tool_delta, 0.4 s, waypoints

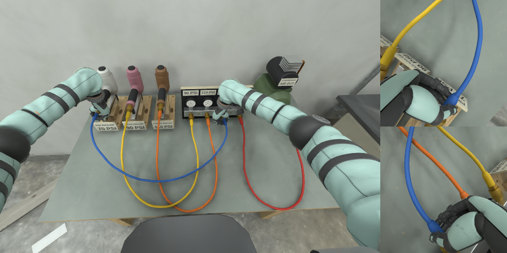R 165 568 490, 54 82 20, -83 56 -5, 9, tips 15 29 104, 21 51 105, 6 51 105. L -409 503 463, -74 65 13, -66 -75 -1, 9, tips 15 -31 104, 21 -52 106, 5 -52 105. Base. Head -3 49. Camera 642, 0 78 63, 100 0 0

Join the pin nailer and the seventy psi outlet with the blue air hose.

R494497502481500504491t504541472i494475487m497477486 L494503502519500496491t505459470i495525487m498522488 E501500
